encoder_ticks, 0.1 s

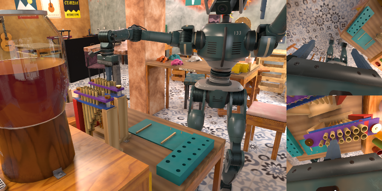R joints 120 72 -121 70 -81 91 19, 450 -560 327, 0 -1 -100, -39 -92 1, 0. L joints 142 15 -124 54 -41 108 -149, 490 164 612, 0 0 -100, 0 -100 0, 110. Torso joints 423. Base. Camera 1423 -70 615, -90 -28 -34, -29 96 -2
3409,2865,674,2845,1124,3080,2265,0,3665,2223,640,2660,1578,3280,354,110,423,0,0,2048

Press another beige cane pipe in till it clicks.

3431,2861,651,2843,1135,3083,2263,2,3666,2224,640,2660,1578,3281,353,110,424,0,0,2048
